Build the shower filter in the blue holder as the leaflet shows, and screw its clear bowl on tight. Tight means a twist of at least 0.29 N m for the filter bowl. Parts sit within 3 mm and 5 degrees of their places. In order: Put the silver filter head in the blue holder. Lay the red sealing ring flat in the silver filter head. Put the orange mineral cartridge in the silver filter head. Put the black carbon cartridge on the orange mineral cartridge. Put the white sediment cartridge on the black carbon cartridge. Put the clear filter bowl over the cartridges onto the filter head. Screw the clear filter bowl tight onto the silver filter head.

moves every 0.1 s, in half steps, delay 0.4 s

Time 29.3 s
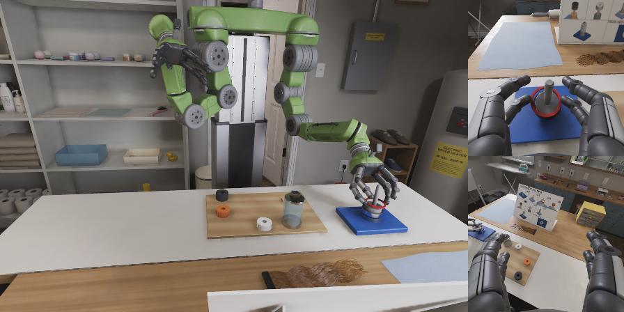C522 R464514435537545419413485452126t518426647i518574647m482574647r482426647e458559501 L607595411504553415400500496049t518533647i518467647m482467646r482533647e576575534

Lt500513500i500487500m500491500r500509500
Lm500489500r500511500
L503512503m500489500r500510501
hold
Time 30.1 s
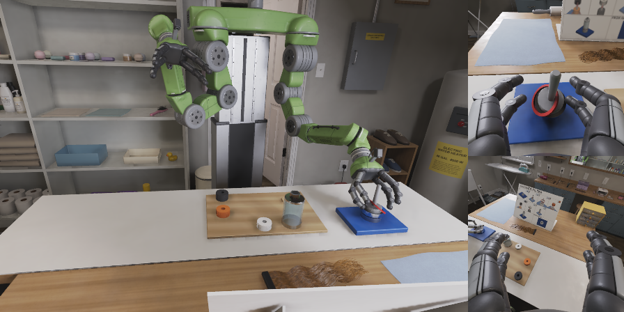C522 R464514435537545419413485452126t518426647i518574647m482574647r482426647e458559501 L608599411503553415400499495075t518546647i518455647m482455647r482545647e576576535

hold
hold
hold
hold
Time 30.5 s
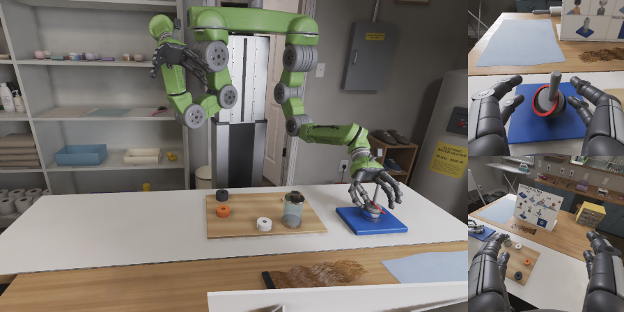C522 R464514435537545419413485453126t518426647i518574647m482574647r482426647e458559501 L608599411504553415400500495076t518546647i518454647m482454647r482546646e576576535

L500476503
L500450500
L500420500
L496404501500502500500
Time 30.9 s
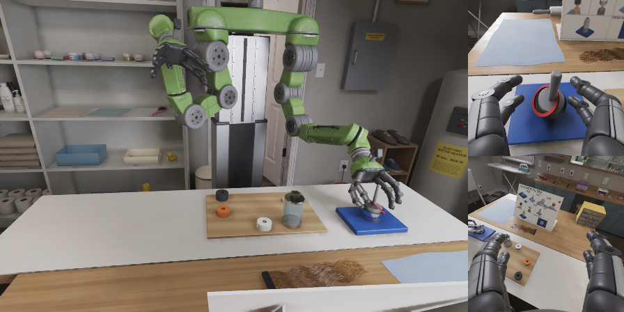C522 R464514435537545419413485453126t518426647i518574647m482574647r482426647e458559501 L608599411504553415400500496076t518546647i518454647m482454647r482546646e576576535

L475402498502506499500
L449410493502510499500
L421434488503512500500
L402456487503516500500
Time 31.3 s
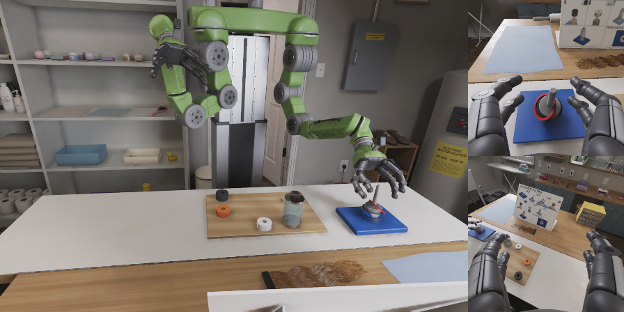C522 R464514435537545419413485453126t518426647i518574647m482574647r482426647e458559501 L607582411503553415400500496076t518546647i518454647m482454647r482546646e577573532

L390474486504518499500
L387484488504518499500t500497500i500503500m500502500r500497500
L387490491503518500500t500492500i500505500m500508500r500495500
L388496496503520500500t500494500m500510500r500495500
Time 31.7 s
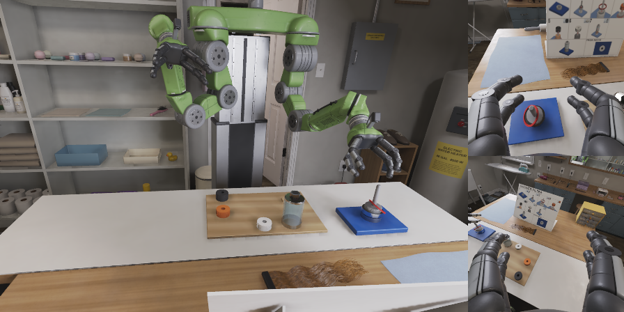C522 R464514435537545419413485453126t518426647i518574647m482574647r482426647e458559501 L592570408497554416400500504076t518546647i518454647m482454647r482546646e576568529

L388500498503520500500t500495500i500505500m500505500r500495500
L388504504503520500500t500496500i500505500m500504500r500495500
L387512510503520500500i500505500r500495500
L390518516503518500500m500505499r500496500
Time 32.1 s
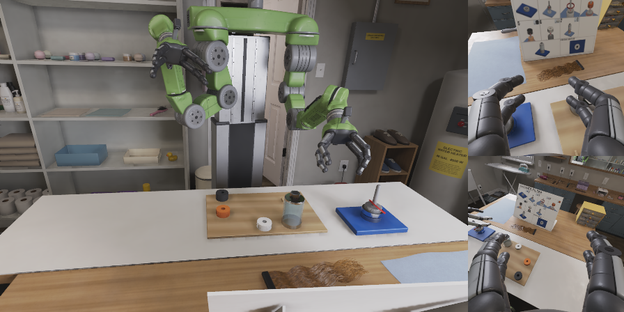C522 R464514435537545419413485453126t518426647i518574647m482574647r482426647e458559501 L568568406487557419401501517066t518540647i518458647m482460647r482542646e572566526

L391524520503518500500t500493499i500510499m500511498r500490499
L393528523503518500500t500499500i500501500m500501500r500499500
L394532527504518499500t500501500m500497501
L397536530503518500500
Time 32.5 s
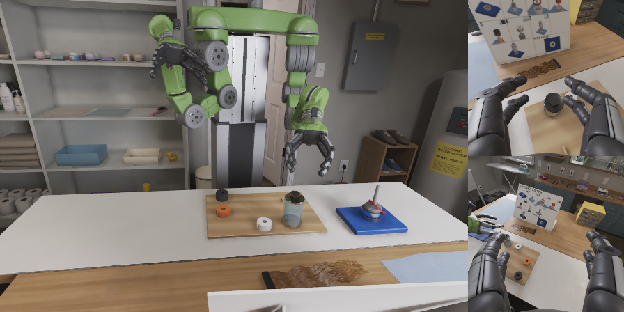C522 R464514435537545419413485453126t518426647i518574647m482574647r482426647e458559501 L544571407476559423405501530058t518537647i518463647m482464647r482537646e568566525

L401542532503518500500m500497500
L403546531503518500500
L407550527503518500500
L416556522503516500500
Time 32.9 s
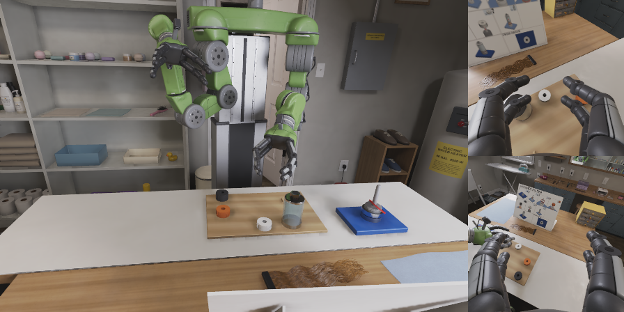C522 R464514435537545419413485453126t518426647i518574647m482574647r482426647e458559501 L521577412468561427409501541055t518536647i518465647m482465647r482535646e564567526

L437556512503512500500
L460550503
L482530500500504500500
L496508501
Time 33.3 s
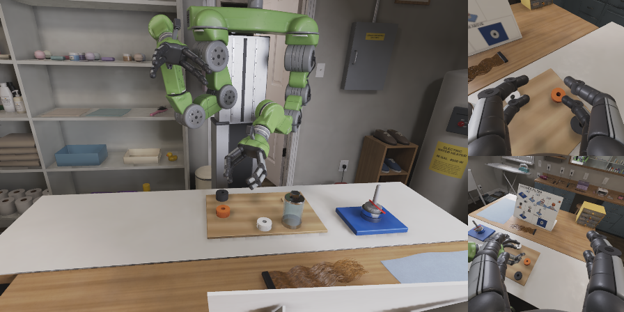C522 R463514435537545419413485453126t518426647i518574647m482574647r482426647e458559501 L501588417460563433415501552056t518536647i518464647m482464646r482536646e560569526

hold
hold
hold
hold
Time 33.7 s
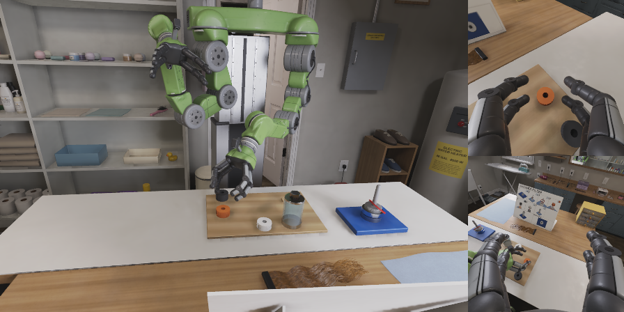C522 R463514435537545419413485453126t518426647i518574647m482574647r482426647e458559501 L495596417458563435416501555056t518536647i518464647m482464646r482536646e558570525

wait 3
L508478501t500506500i500494500m500494500r500506500
L520456496500504500500t500507500i500493500m500493500r500507500
L545442488502510499500
L570440480503514497500
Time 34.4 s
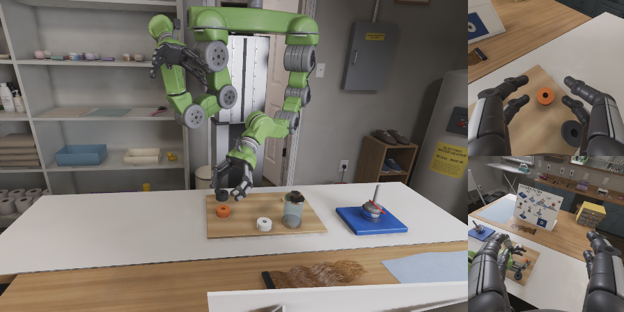C522 R463514435537545419413485452126t518426647i518574647m482574647r482426647e458559501 L495595417458563435416500555056t518536647i518464647m482464646r482536646e558570525

L589446474503518495500
L599454471505522493500
L604460471505522493500
L607464471505522493500
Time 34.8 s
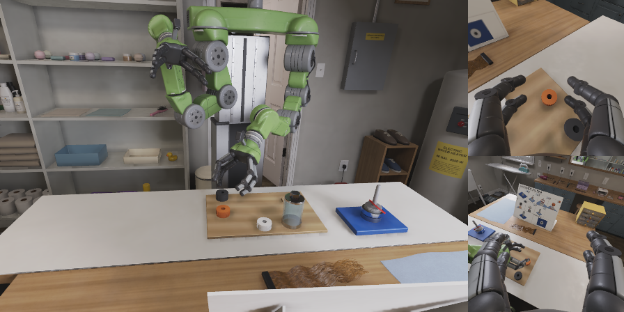C522 R463514435537545419413485452126t518426647i518574647m482574647r482426647e458559501 L502587415455564437419501559068t518542647i518458647m482458646r482542646e560567522

L608470473505524493500
L610474477505524493500
L611478482505522493500
L615482486506522492500
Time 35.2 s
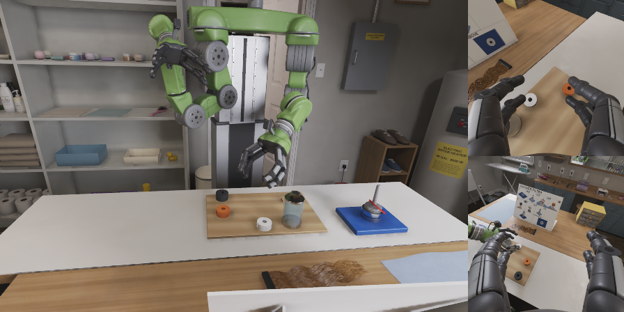C522 R464514435537545419413485452126t518426647i518574647m482574647r482426647e458559501 L522578409449568447429502570069t518543647i518458647m482457646r482543646e566561513

L614488492506524492500
L615492496505524493500
L613496503505522493500
L613500509505522493500
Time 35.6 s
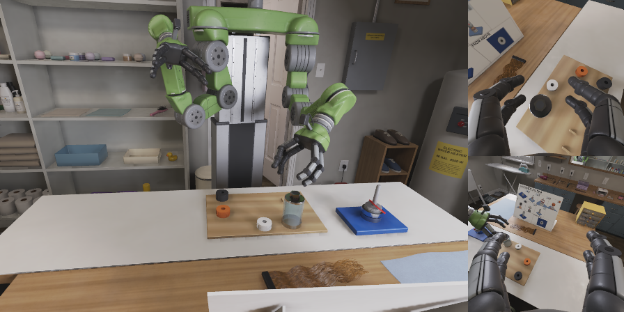C522 R464514435537545419413485453126t518426647i518574647m482574647r482426647e458559501 L545573405444572458442503581069t518543647i518457647m482457646r482543646e575553502

L611506513505524493500e555460463
L611510516506524492500e557460465
L611514519506522492500e558462466
L610518521505522493500
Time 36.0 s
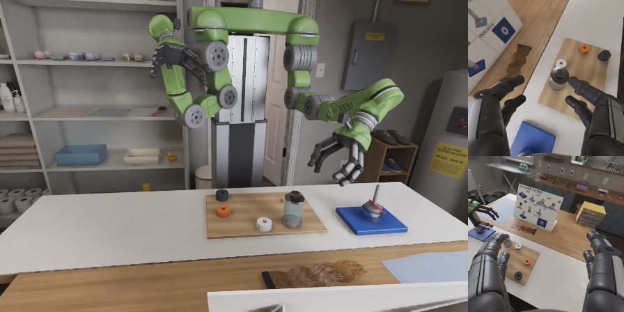C522 R464514435537545419413485453126t518426647i518574647m482574647r482426647e458559501 L572572405441576472459502591069t518543647i518457647m482457646r482543646e587544494

L603528522505522493500
L592536521505520493500
L562544518503512495500
L532546512500506494500
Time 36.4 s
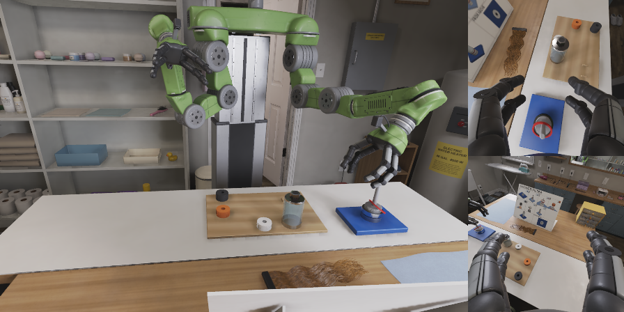C522 R464514435537545419413485453126t518426647i518574647m482574647r482426647e457559501 L592575408441579484473500596069t518543647i518457647m482457646r482543646e599536487

L511532507
L501510504
hold
L497498503500500500500
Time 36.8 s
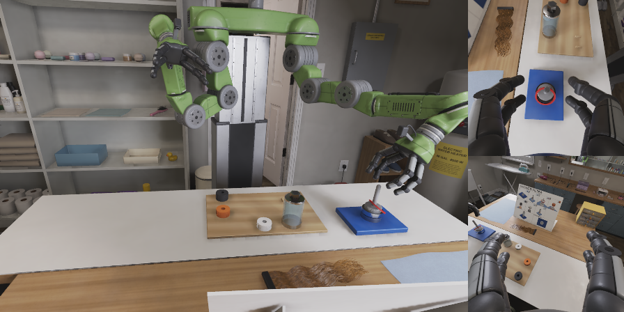C522 R464514435537545419413485452126t518426647i518574647m482574647r482426647e457559501 L609583412441581494485497599069t518543647i518457647m482457646r482543646e607533483

hold
hold
hold
L500498503
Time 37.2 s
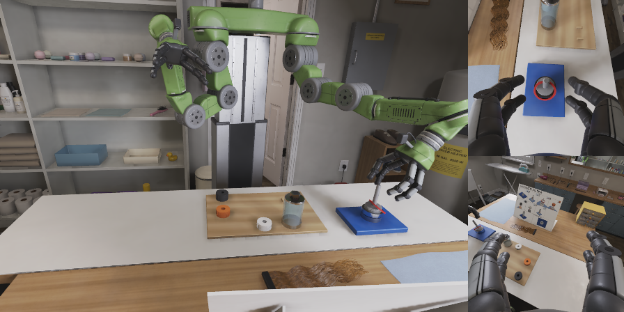C522 R464514435537545419413485453126t518426647i518574647m482574647r482426647e457559501 L610586413443582494486498599069t518543647i518457647m482457646r482543646e607534484

L497508503
L493524501
L487536500499502498500
L486538499
L487536500
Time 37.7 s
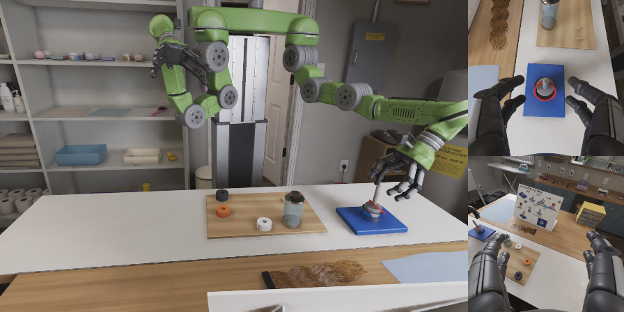C522 R464514435537545419413485452126t518426647i518574647m482574647r482426647e457559501 L610586412442582494486498599069t518543647i518457647m482457646r482543646e607534483

L489532502
L491526502
L493518501
L496510501t500495500i500505500m500505500r500495500
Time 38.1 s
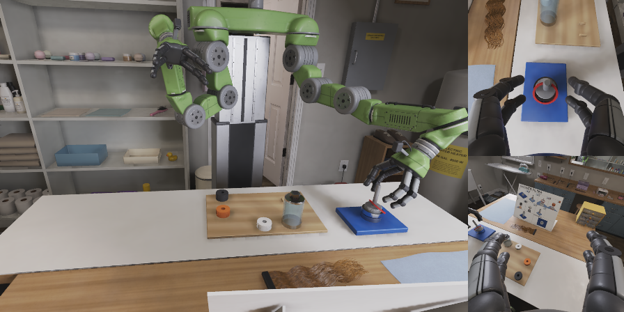C522 R464514435537545419413485453126t518426647i518574647m482574647r482426647e457559501 L608594412443582494487498599069t518543647i518457647m482457646r482543646e606539483

L497504503
Lt500495500i500505500m500505500r500495500
Lt500495500i500505500m500505500r500495500
L500498503502500499500t500495500i500505500m500505500r500495500
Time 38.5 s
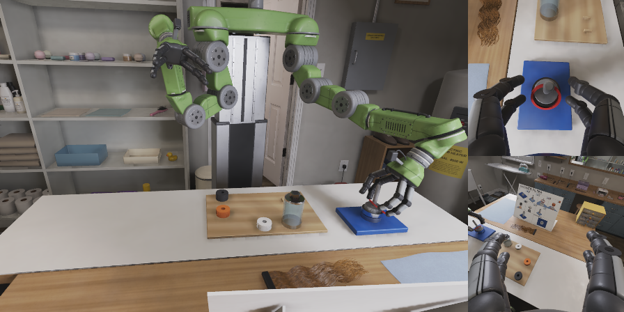C522 R464514435537545419413485453126t518426647i518574647m482574647r482426647e457559501 L606599412443582494487498599069t518543647i518458647m482457646r482543646e605541483

Li500505500m500505500r500495500
Lt500496499i500506499m500506499r500495499
Lt500493498i500511498m500511498r500489498
Lt500491498i500513497m500514497r500486497
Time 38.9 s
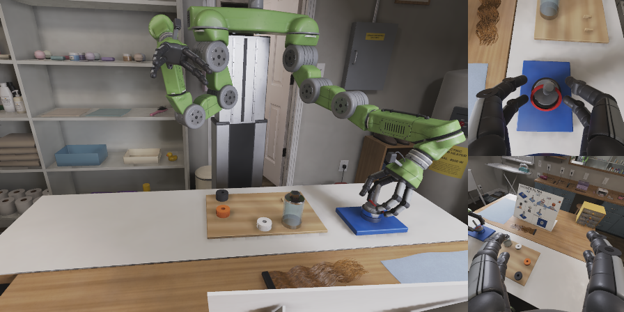C522 R464514435537545419413485453126t518426647i518574647m482574647r482426647e457559501 L606599412443582494487498599057t518536647i518463647m482463646r482537646e605541483

Lt500502501i500497501m500501501r500499501
hold
L498498504
Lt500502500
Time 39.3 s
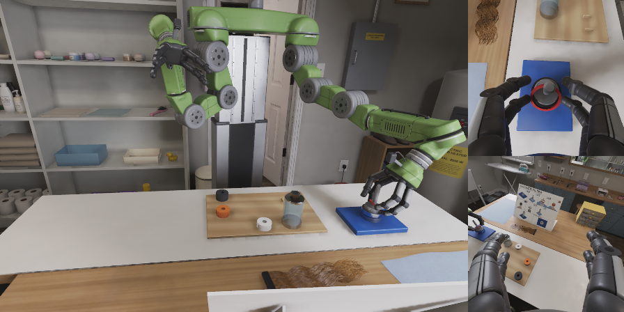C522 R464514435537545419413485453126t518426647i518574647m482574647r482426647e457559501 L606599412443582495487498599041t518530645i518472645m482467646r482533646e605541483

Lr500498500
L497500503
Lm500503499
L497498503499500498500r500498500
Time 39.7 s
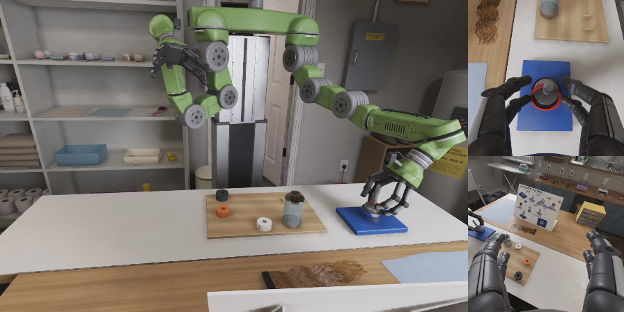C522 R464514435537545419413485453126t518426647i518574647m482574647r482426647e457559501 L606599412443582494487498599049t518533647i518468647m482466647r482534647e605541483

L495494504501500489500m500503499
L493492504503500479500m500503499e474516506
L491492502503500473500r500497499e468518506
L490494501502500472500m500504500e467514505
L489492499502502472500e466510503
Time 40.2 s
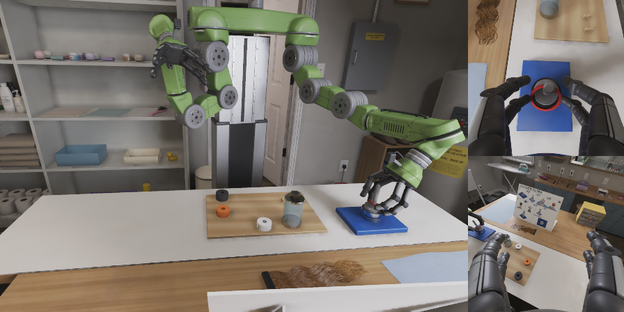C522 R464514435537545419413485452126t518426647i518574647m482574647r482426647e457559501 L606599412446584495487498599049t518533646i518467647m482466647r482534647e603542484

L487494500502502472500r500496499e467510502
L489496502503500473500e466510500
L489496502503500473500e467510502
L490496501502500472500e467510499
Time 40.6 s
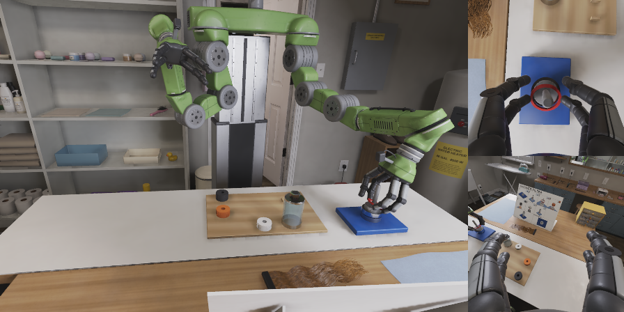C522 R464514435537545419413485453126t518426647i518574647m482574647r482426647e457559501 L604598412466594497487499599049t518533646i518467647m482467647r482534647e597545485

L489498502502500472500r500496500e466510500
L487498500502500472500e466508497
L489502502503500473500m500505499e469508498
Le480506496
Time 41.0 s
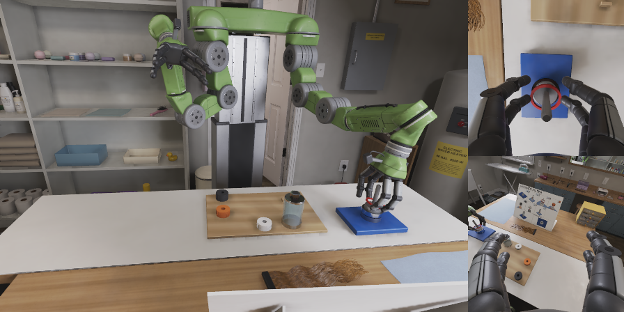C522 R464514435537545419413485453126t518426647i518574647m482574647r482426647e457559501 L602598412486599498487500599049t518533646i518467647m482466647r482533646e590548486

L498500501500500494500r500495499
L501498502
hold
Lm500505499
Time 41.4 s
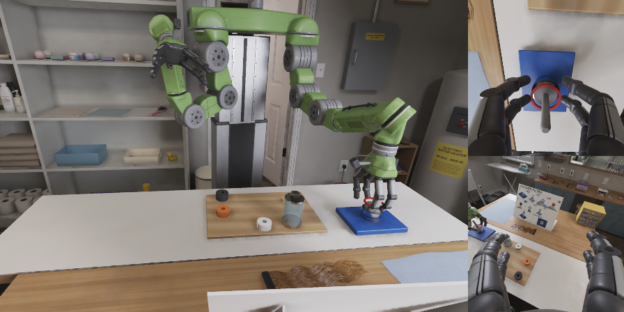C522 R463514435537545419413485453126t518426647i518574647m482574647r482426647e457559501 L601598412500600500486500599049t518533646i518467647m482467647r482534647e584550486

hold
hold
L500508503
L500516503r500494499
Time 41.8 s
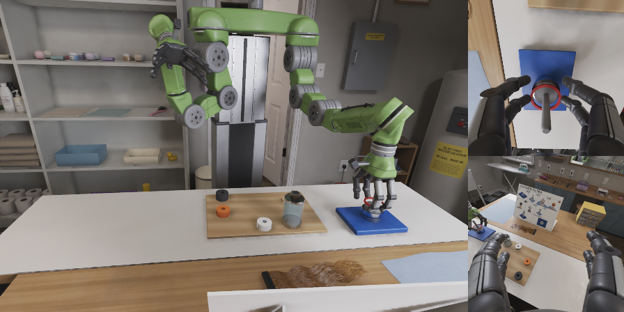C522 R464514435537545419413485452126t518426647i518574647m482574647r482426647e457559501 L601598411500600500487500599049t518533646i518467647m482467647r482533647e584550486

L501520504
L500518503500498500500t500503500i500497500m500502499r500498500
L500512503t500509500i500491500m500496499r500504500
Lt500513500i500487500m500489500r500511500
Lt500510500m500487500r500513500
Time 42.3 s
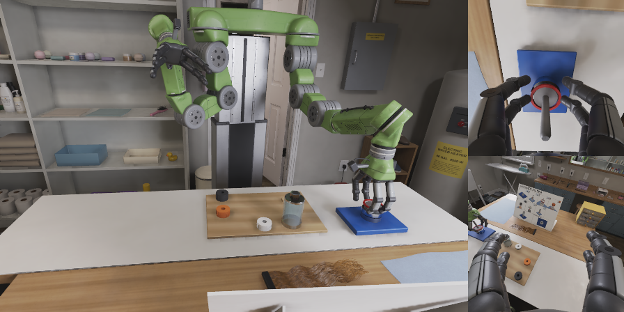C522 R464514435537545419413485453126t518426647i518574647m482574647r482426647e457559501 L601601412500600500487500599049t518533646i518467647m482467647r482533647e584551486

Lm500490500r500510500
Lm500496500
Lr500501500
hold
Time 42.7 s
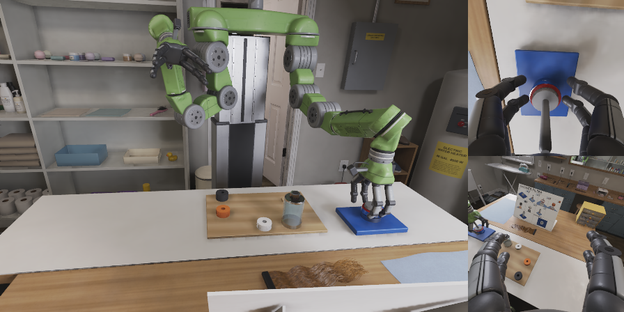C522 R464514435537545419413485452126t518426647i518574647m482574647r482426647e457559501 L601603412500600500486500599072t518544646i518457647m482458646r482542647e584552486

hold
L498478501498500501500
L493456501497498503500
L475438498497494505500
L454430495495490510500
L431432490492486515500
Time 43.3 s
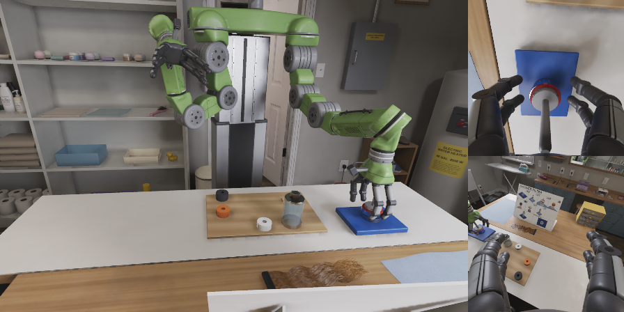C522 R464514435537545419413485452126t518426647i518574647m482574647r482426647e457559501 L601602412500600500486500599075t518546646i518454647m482454646r482546647e584551486

L416446491490482519500e478484505
L404458490487480522500e474496509
L402468490487478522500t500497500i500502500m500503500r500497500e472504516
L398476492485478523500t500495500i500508500m500505500r500492500e474512519
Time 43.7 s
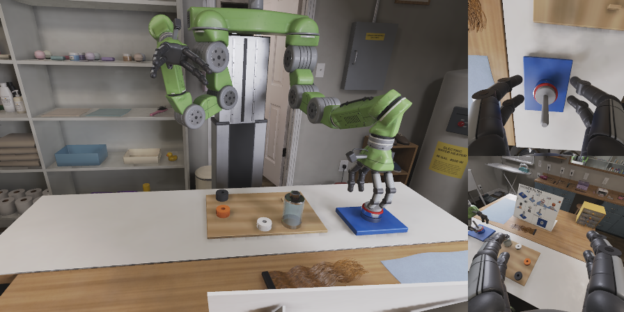C522 R464514435537545419413485453126t518426647i518574647m482574647r482426647e457559501 L594589410495600496481503598075t518546646i518454647m482454646r482546647e582545486

L397482496487478525500t500495500i500510500m500505500r500495500e473520523
L395486500487478525500t500495500i500505500m500505500r500495500e471526528
Re500500500 L396490505485478523500t500495500i500504500m500505500r500495500e469534532
L397496509485478523500t500495500m500505500
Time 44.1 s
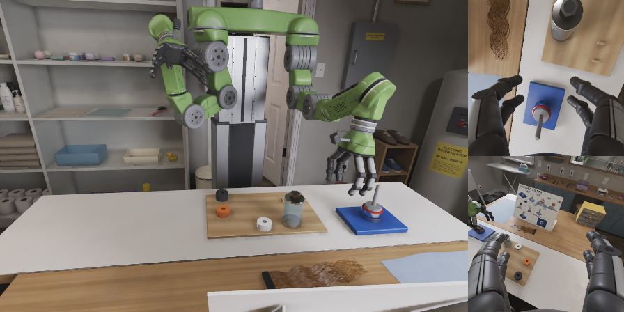C522 R464514435537545419413485453126t518426647i518574647m482574647r482426647e457559501 L573581407483597486465508594074t518545646i518455647m482455646r482545647e576546490

L397500515485478523500i500507499m500506500r500495499
L398506522485478523500i500501500m500502500r500499500
L399512526484478524500
L401516529484478524500
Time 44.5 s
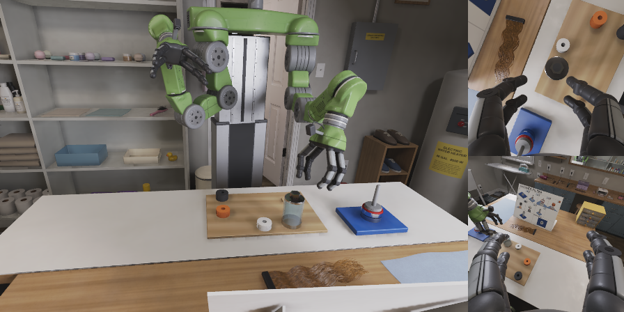C522 R463514435537545419413485452126t518426647i518574647m482574647r482426647e458559501 L551579407471591472449510586060t518538646i518462647m482461646r482538647e569553496

L401520532485478523500
L402524534485478523500
L405530534485478523500
L410538530487480522500
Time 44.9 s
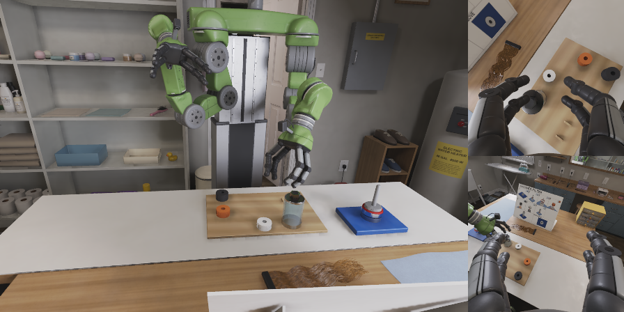C522 R463514435537545419413485452126t518426647i518574647m482574647r482426647e458559501 L528580410462582457434509575055t518536646i518465647m482464646r482536647e563562508

L419544525487482519500
L438548514489486515500
L461544504492492509500
L482528500497496505500
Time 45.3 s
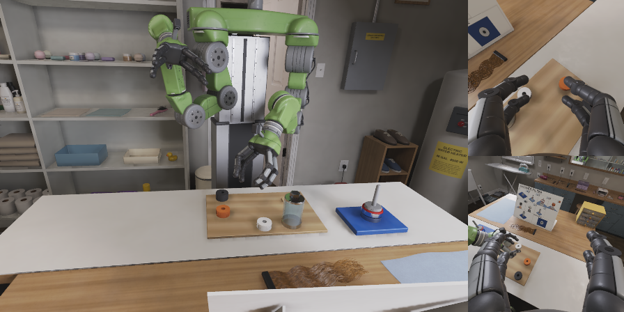C522 R463514435537545419413485452126t518426647i518574647m482574647r482426647e458559501 L505587416458570442421503561055t518536646i518464647m482464646r482536647e559570520

hold
hold
hold
hold
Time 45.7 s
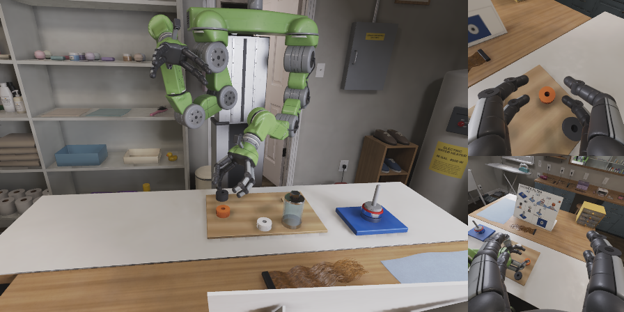C522 R463514435537545419413485452126t518426647i518574647m482574647r482426647e458559501 L496595417458563435416501555055t518536646i518464647m482464646r482536647e558574524

hold
L503498500
hold
hold
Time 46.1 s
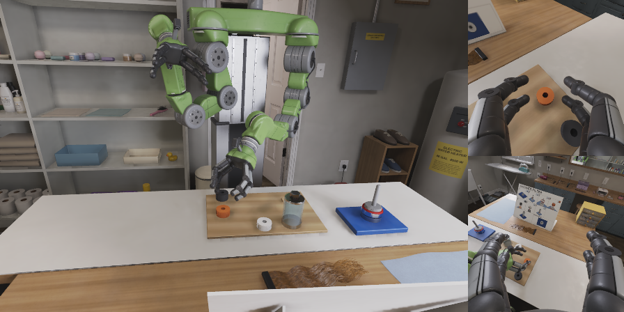C522 R463514435537545419413485452126t518426647i518574647m482574647r482426647e458559501 L496595417458563435416500555055t518536646i518464647m482464646r482536647e558574524

hold
L499514498
L495528494
L494534490
L492532488
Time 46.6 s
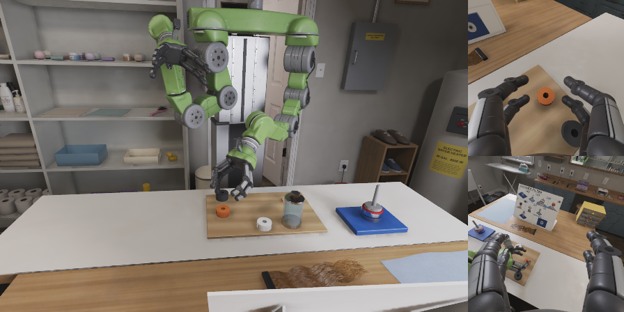C522 R463514435537545419413485452126t518426647i518574647m482574647r482426647e458559501 L496595417458563435416500555055t518536646i518464647m482464646r482536647e558574524

L495530491498502501500
L495524494
L497520497
L499514498500500500500t500497500i500503500m500503500r500497500
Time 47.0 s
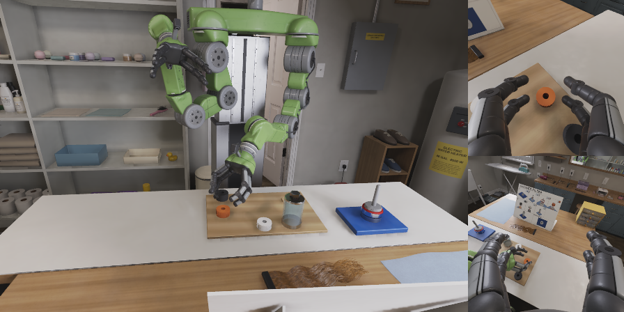C522 R463514435537545419413485453126t518426647i518574647m482574647r482426647e458559501 L494602415458563435416500555055t518536646i518464647m482464646r482536647e557575522

Lt500492500i500509500m500508500r500492500
L501500502500498500500t500498500i500504500m500504500r500496500
Lt500489498i500516496m500516497r500484496
Lt500497500i500503500m500503500r500497500
